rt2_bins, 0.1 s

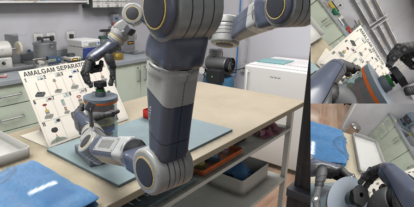R 605 -33 263, -1 -1 -100, 56 83 -1, 48, tips 15 15 125, 24 78 126, 6 78 125, -10 40 65, -22 39 59. L 600 -16 179, 34 -93 11, -94 -34 0, 96, tips 15 18 120, 21 -110 122, 4 -112 122, -12 -113 118, -28 -110 98. Base. Camera -280 663 515, 65 -70 -28, -73 -68 0

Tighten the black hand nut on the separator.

0 129 128 127 127 127 162 128 128 128 128 128 128 128 128 128 128 128 128 128 128 128 128 128 128 128 128 128 128 0 128 128 128 128 128 128 128 128 128 128 128 128 128 128 128 128 128 128
